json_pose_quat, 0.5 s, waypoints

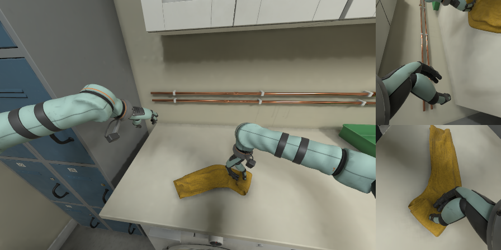R 510 -81 27, -16 -51 -85, 24 81 -53, 15, tips 12 25 104, 17 54 105, 3 53 105. L 524 297 225, 47 34 -81, -67 74 -8, 39, tips 12 -13 105, 18 -65 105, 3 -65 106. Base. Head 15 24. Camera 167 25 481, 81 23 -54, 25 -97 -4
{"right": {"position": [0.510, -0.081, 0.027], "rotation": [0.042, -0.140, -0.950, 0.275], "gripper": 0.015, "thumb": [0.012, 0.025, 0.104], "index": [0.017, 0.054, 0.105], "middle": [0.003, 0.053, 0.105]}, "left": {"position": [0.524, 0.297, 0.225], "rotation": [0.296, -0.354, 0.884, 0.075], "gripper": 0.039, "thumb": [0.012, -0.013, 0.105], "index": [0.018, -0.065, 0.105], "middle": [0.003, -0.065, 0.106]}, "base": [0.000, 0.000, 0.000], "head": [0.260, 0.419]}

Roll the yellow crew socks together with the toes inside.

{"right": {"position": [0.508, -0.088, 0.028], "rotation": [0.030, -0.143, -0.968, 0.204], "gripper": 0.028, "thumb": [0.013, 0.017, 0.104], "index": [0.018, 0.061, 0.105], "middle": [0.003, 0.062, 0.105]}, "left": {"position": [0.523, 0.297, 0.226], "rotation": [0.294, -0.354, 0.885, 0.076], "thumb": [0.013, -0.013, 0.105], "index": [0.018, -0.064, 0.105], "middle": [0.003, -0.064, 0.105]}, "base": [0.000, 0.000, -0.001], "head": [0.257, 0.434]}
